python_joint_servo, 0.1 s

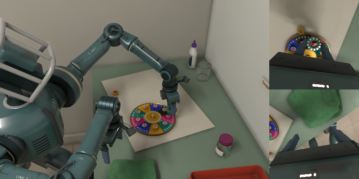R joints 103 8 -83 100 -75 97 -86, 349 45 152, 0 0 -100, 0 -100 0, 110. L joints -42 126 24 92 113 -64 52, 482 418 65, 8 5 -100, 54 -84 0, 48. Torso joints 151. Base. Camera 672 -567 963, -28 73 -62, 94 33 -3
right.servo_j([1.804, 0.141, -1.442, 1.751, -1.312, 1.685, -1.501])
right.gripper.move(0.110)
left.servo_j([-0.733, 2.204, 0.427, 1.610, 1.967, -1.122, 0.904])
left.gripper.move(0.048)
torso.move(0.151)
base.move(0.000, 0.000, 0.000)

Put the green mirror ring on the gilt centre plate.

left.servo_j([-0.581, 2.138, 0.335, 1.836, 1.885, -1.126, 1.108])
left.gripper.move(0.043)
